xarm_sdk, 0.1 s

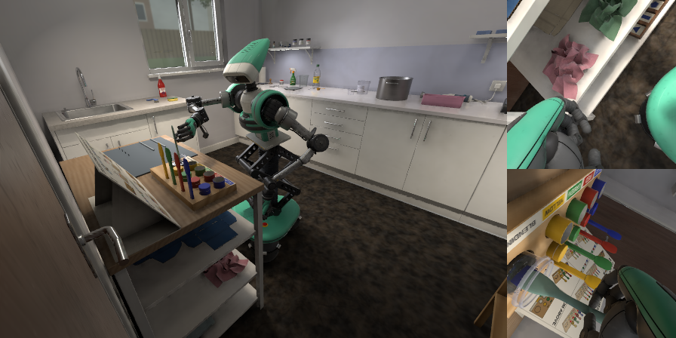R 572 191 1003, 97 11 -24, -11 99 -1, 2, tips 18 34 107, 19 56 108, 7 45 63, -10 43 56, -22 42 51. L 172 334 515, -43 0 -90, -90 0 43, 12, tips 17 -28 107, 18 -67 108, 6 -43 74, -10 -40 66, -22 -39 59. Base. Camera 669 1226 1347, -38 -80 -46, -90 44 -3
right.set_servo_cartesian([572.3, 191.5, 1003.3, -178.3, 76.3, -172.0])
right.set_gripper_position(18)
right.move_thumb(17.8, 33.8, 106.5)
right.move_index(18.8, 56.1, 108.4)
right.move_middle(6.6, 45.4, 62.9)
right.move_ring(-9.8, 43.0, 56.3)
right.move_little(-21.8, 42.1, 51.1)
left.set_servo_cartesian([172.4, 334.1, 515.4, 154.4, 0.1, -89.9])
left.set_gripper_position(108)
left.move_thumb(17.1, -27.7, 106.7)
left.move_index(17.5, -66.7, 107.6)
left.move_middle(6.5, -43.1, 74.1)
left.move_ring(-10.1, -40.4, 66.3)
left.move_little(-21.6, -38.6, 59.5)
base.move(0.0, 0.0, 0.0)

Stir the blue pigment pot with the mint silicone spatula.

right.set_servo_cartesian([593.2, 199.1, 1003.9, -178.1, 76.3, -171.7])
right.set_gripper_position(0)
right.move_thumb(17.7, 36.8, 104.5)
right.move_index(19.7, 50.0, 105.4)
right.move_middle(6.6, 44.4, 63.9)
right.move_ring(-10.0, 43.2, 57.0)
right.move_little(-21.5, 42.2, 51.2)
left.set_servo_cartesian([172.4, 334.2, 515.3, 154.4, 0.1, -89.9])
left.move_thumb(17.0, -27.7, 106.7)
left.move_index(16.7, -66.6, 107.5)
left.move_middle(6.5, -43.1, 74.2)
left.move_ring(-10.2, -39.7, 65.9)
left.move_little(-21.4, -38.6, 59.5)
base.move(0.0, 0.1, 0.0)
